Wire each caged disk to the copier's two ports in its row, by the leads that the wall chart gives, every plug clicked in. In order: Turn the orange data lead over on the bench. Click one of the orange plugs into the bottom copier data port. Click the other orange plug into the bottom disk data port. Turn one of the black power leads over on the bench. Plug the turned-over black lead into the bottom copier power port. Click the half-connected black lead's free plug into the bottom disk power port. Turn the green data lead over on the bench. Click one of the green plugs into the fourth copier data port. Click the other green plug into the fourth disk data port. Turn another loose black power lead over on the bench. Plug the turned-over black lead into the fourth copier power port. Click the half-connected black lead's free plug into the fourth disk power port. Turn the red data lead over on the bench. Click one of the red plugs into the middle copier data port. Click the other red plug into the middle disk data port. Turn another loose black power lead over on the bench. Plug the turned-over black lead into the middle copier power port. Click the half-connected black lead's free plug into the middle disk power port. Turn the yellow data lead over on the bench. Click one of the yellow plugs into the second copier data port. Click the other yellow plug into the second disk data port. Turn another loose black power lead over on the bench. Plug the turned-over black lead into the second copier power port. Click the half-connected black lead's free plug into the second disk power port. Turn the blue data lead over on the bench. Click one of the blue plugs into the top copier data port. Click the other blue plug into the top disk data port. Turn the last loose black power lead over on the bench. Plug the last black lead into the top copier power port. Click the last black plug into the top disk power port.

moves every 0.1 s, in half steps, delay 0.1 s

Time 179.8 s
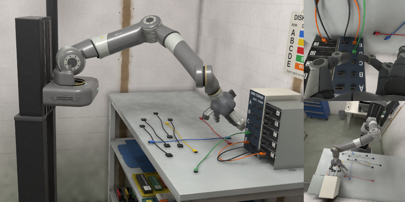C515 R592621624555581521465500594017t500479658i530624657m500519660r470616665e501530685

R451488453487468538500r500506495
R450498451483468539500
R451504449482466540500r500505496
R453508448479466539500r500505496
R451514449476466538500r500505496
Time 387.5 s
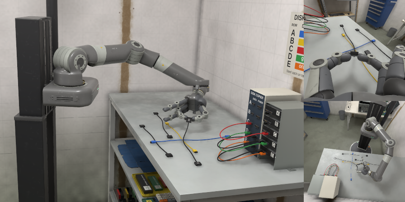C515 R550636679471539413405495530016t500479658i530617664m500518660r470614666e480575738

R508532531e508554488
R506518521500500500500t500501499
R504508509m500499500r500501499
Rt500499500m500501500r500501500
Rt500498500m500502500r500501500
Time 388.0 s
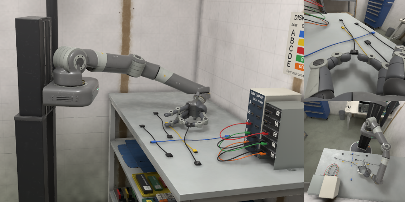C515 R552643686470537412405495530016t500479658i530617664m500519660r470614666e481583736

hold
Ri500502498r500503497
R501498502i500504497m500501500r500504496
R504498511r500505496
R508498520i500505495r500508493
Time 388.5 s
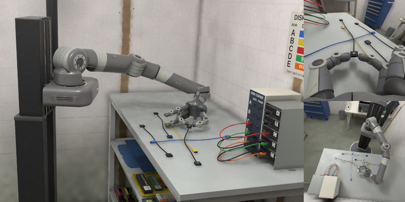C515 R552643686470537412405495530020t500477658i530617663m500521660r470613667e481583736

R511488528i500505495r500509493
R512472530t500497500m500503500r500509492
R509462527i500505496r500509492
R505462517r500505496
R503474507r500505496
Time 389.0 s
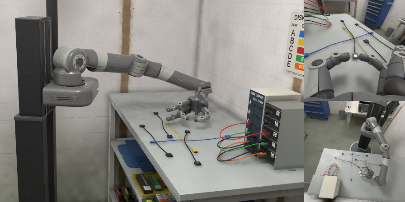C515 R555637693470537412405495530025t500475658i530619662m500523660r470621660e483580734

Ri500504496
R500500500
hold
Ri500505496
Ri500505496
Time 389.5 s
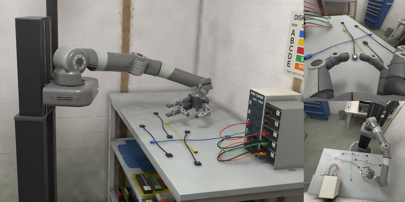C515 R555634694470537412405495530026t500474658i530621661m500524660r470623658e483580734

hold
R499490498506500498500i500500499
R499478496514500497500
R497462497526502494500i500502498
R498452494537502489500i500503497
